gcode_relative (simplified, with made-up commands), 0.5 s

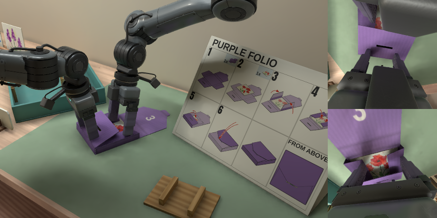R 234 -73 810, -29 8 -95, -64 -76 13, 94. L 173 -4 821, 8 -7 -99, -64 -76 0, 64. Base. Camera -506 -443 1393, 80 25 -54, 31 -95 0

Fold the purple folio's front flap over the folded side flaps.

T1 G91 G1 X0.0 Y0.0 Z0.0 A0.0 B0.0 C0.0 S94.0
T2 G91 G1 X0.5 Y-1.3 Z-12.0 A3.3 B3.7 C0.0 S64.0
